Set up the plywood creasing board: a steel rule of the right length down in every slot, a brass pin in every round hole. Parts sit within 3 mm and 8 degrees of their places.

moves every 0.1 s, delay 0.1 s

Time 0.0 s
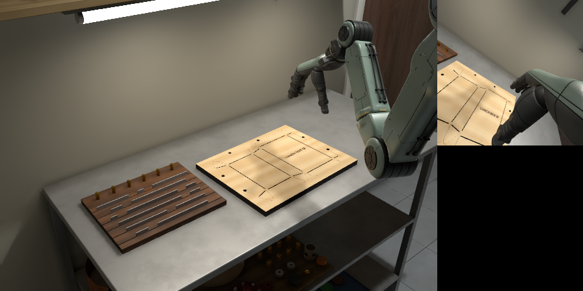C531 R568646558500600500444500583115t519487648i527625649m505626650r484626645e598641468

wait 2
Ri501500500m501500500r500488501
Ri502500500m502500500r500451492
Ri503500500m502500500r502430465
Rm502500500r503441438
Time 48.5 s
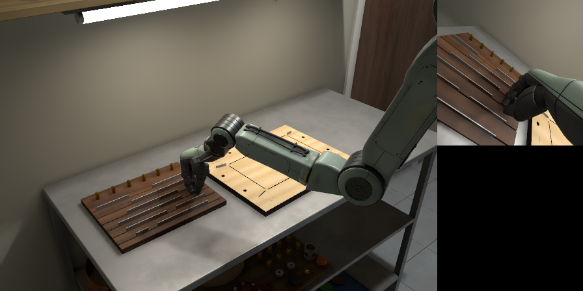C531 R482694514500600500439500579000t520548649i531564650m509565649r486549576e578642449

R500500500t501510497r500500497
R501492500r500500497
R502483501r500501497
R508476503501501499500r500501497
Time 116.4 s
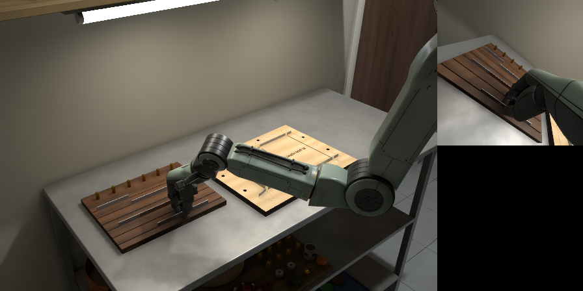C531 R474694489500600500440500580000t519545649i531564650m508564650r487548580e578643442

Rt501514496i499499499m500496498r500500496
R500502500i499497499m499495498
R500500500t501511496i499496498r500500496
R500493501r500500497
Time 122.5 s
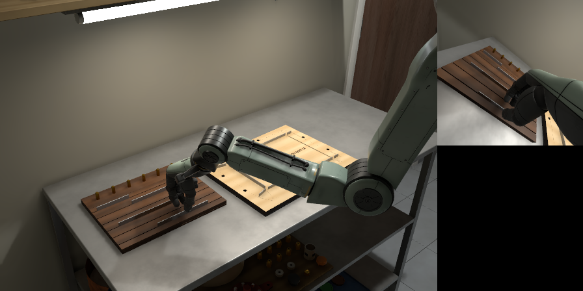C531 R475689489500600500439500580016t519538649i531573650m508574650r487549580e578643442

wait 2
R500505500t500506500i500495500m500497501
R499510500t500507500i500494500m500495501
R499512500t500507500i500493500m500495500
R499510500t500506499i500493499m500493499
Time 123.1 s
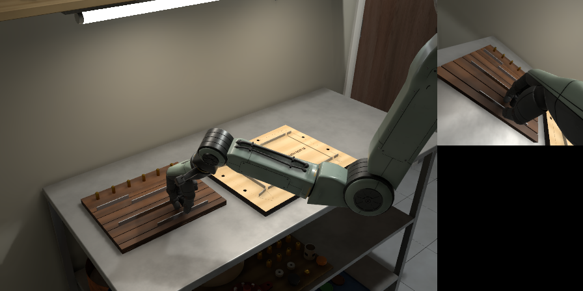C531 R474692489500600500439500580007t519544649i531569650m508570651r487549580e578643442

R500506499t500506499i500494499m500494499
Rt500501500m500494500
R500501500t501503499i500499500m500500499
Rt501508497i499497498m500499498r500500498
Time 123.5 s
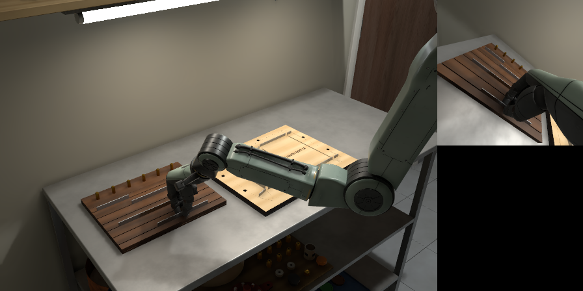C531 R474694489500600500439500580000t519546649i531564650m508564650r487549580e578643442

Rt502513496i498495498m499498498r500500496
Rm499496498
R500500501i499494498r500500496
R500498501r500500497
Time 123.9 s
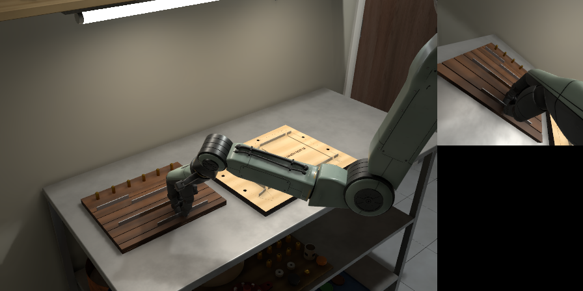C531 R474694489500600500439500580000t519548649i530565650m508565649r487549576e578643442

R500496501t501510496r500500497
R499493500r500501497
R500490500
R500489500r500501497
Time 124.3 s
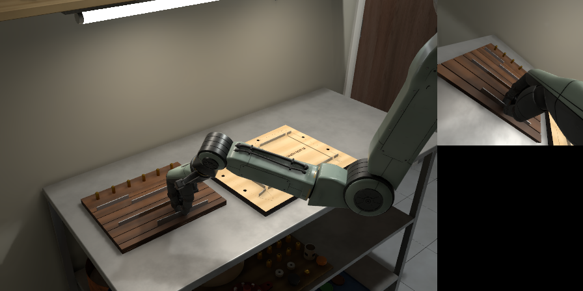C531 R474692489500600500440500580000t519547648i531564650m508564649r487549572e578643442

R500489500
R500489500m500497499r500501497
R500493500
hold
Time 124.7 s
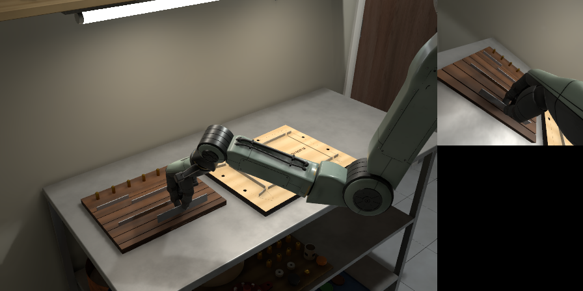C531 R474687489500600500439500580000t519547648i531564650m508565649r487550569e577643442

Rr500501499
hold
R500499500
R502492502500501500500
R505486505500503500500
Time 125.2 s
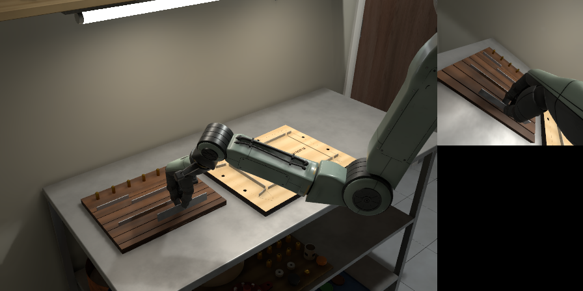C531 R475686489500600500440500580000t519547648i531564650m508565649r487552567e577643442

R511486511500507499500
R517490516500511499500
R522494521501515499500
R526498525501517499500
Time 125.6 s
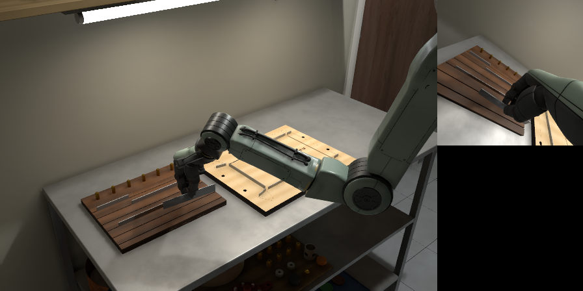C531 R482681496501600500454500589000t519547648i531564650m508565649r487552567e578643442

R530500528501519499500
R532500530500521498500
R533500532500522498500
R533500532501522498500
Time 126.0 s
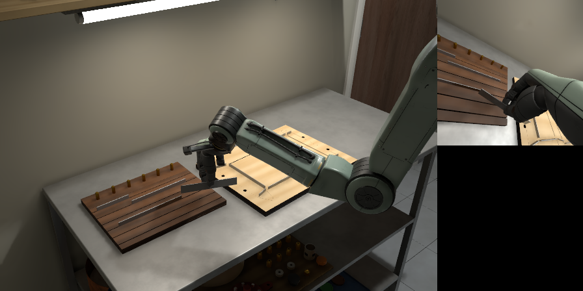C531 R496681509502600500483501599000t519547648i531564650m508565649r487552567e580643444

R534501532501522497500
R533500532500523497500
R533500532500522498500
R533500532500522498500
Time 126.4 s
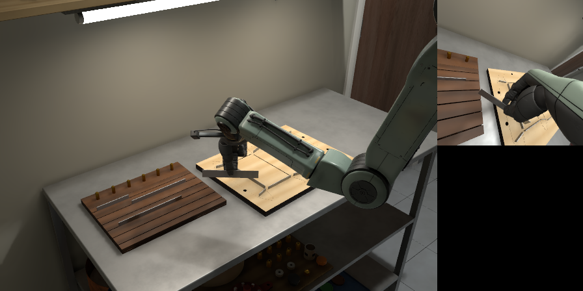C531 R511681523504600499517501599000t519547648i531564650m508565649r487552567e579643448

R534500532500522498500
R533499533500522498500
R532500532500522498500
R533500532500522497500
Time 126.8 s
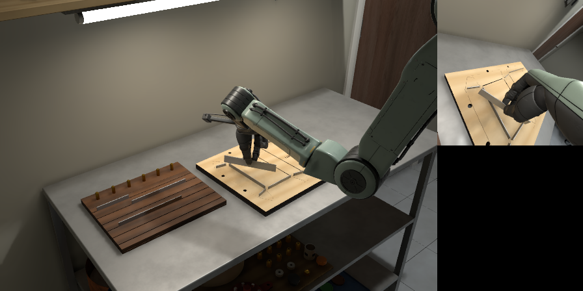C531 R526681537505600496549501587000t519547648i531564650m508565649r487552567e577641456

R531500529500520498500
R527500526499518499500
R523502522499515498500
R518504518500512498500
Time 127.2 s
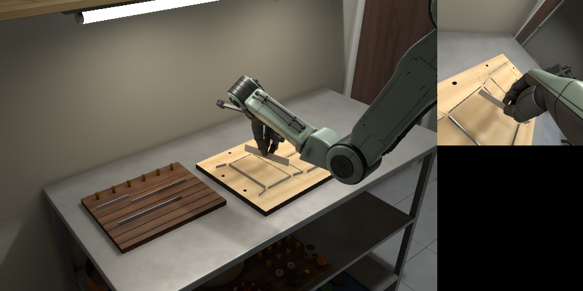C531 R539682548506600493571501570000t519547648i531564650m508565649r487552567e574637465

R512509512500508499500
R506512506500504500500t501510497i498494498
R502508502501502500500
hold
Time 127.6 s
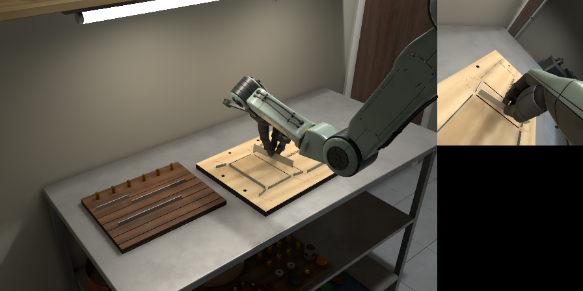C531 R543686551506600492577501564000t519547648i530563650m508565649r487552567e574636467

R500500500
hold
hold
R500502499498500501500
R501504499497501503500
